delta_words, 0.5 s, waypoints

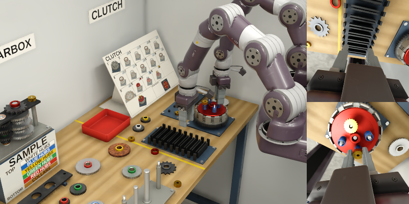R 284 904 1602, 0 100 0, -20 0 98, 24. L 128 884 1401, 1 100 0, 54 0 84, 45. Base. Camera 1019, 0 50 87, 100 0 0

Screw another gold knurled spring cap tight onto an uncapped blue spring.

R left 1 down 1 cw 63 close 24 L right 0
